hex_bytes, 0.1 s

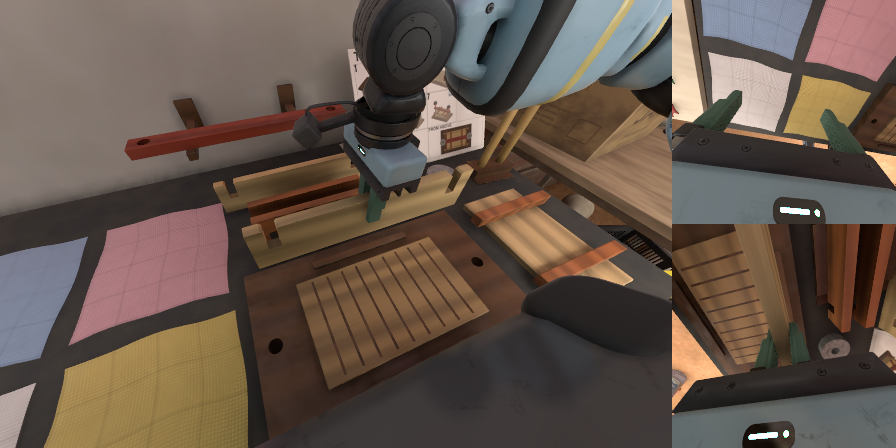R 51 256 245, -1 100 1, -38 -1 93, 16. L -469 170 34, 0 100 0, 93 0 37, 110. Base. Head -22 50. Camera 414, 0 77 64, 100 0 0

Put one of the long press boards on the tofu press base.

7FC7EF8A4800800800FFF800800800800800800000800800800800800
